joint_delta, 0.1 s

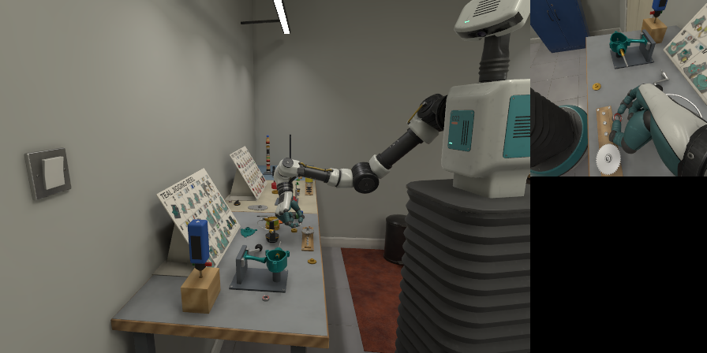R joints 32 25 72 64 -105 -29, 459 -287 874, -50 29 -82, 68 71 -17, 6, tips 18 31 107, 18 60 108, 6 45 63, -10 43 56, -22 42 50. Torso joints 390. Base. Camera 709 772 1300, -11 -97 -21, -99 12 -2

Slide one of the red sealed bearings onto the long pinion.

R500496497503502604494t500505498i501494497m500500500r500500500l500500501 B500500500
